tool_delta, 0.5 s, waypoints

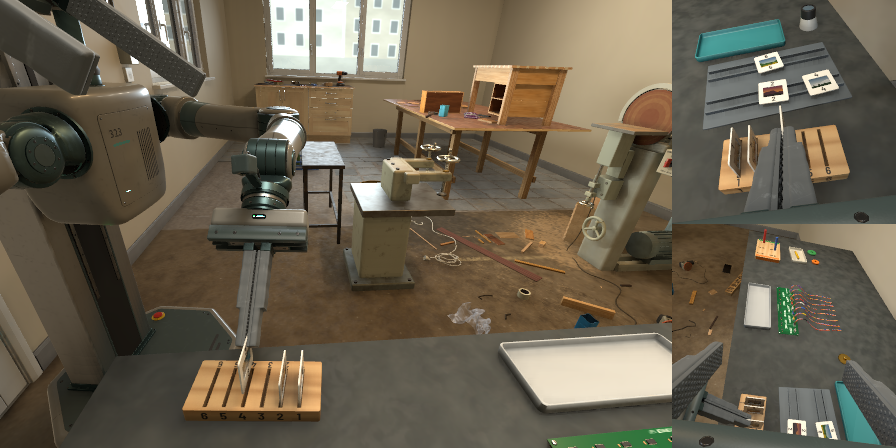R -138 8 255, 84 54 -7, -3 -9 -100, 128. L -97 298 286, 1 62 -78, -100 0 -1, 1. Camera 1180, 1 44 90, 100 -3 0

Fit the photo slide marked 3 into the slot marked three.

R500500499500500500500 L490479508500500500499
